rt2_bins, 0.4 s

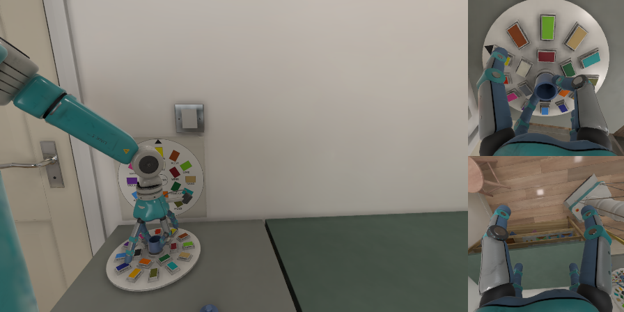R 360 -454 404, 0 0 -100, 0 100 0, 126, tips 0 -73 123, 72 0 123, 0 72 123, -72 0 123. L 305 571 46, 0 0 -100, 36 -93 0, 31, tips 0 22 123, 76 0 121, 0 -22 123, -78 0 121. Base. Head 49 15. Camera 137 70 399, 64 73 -25, 75 -66 0

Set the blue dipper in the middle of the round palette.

0 128 128 128 128 128 128 0 128 128 128 128 128 128 128 128 128 128 128 128 128 128 120 128 128 128 222 128 128 128 128 128 128 128 128 128 128 128 128 128 128 128 128 128
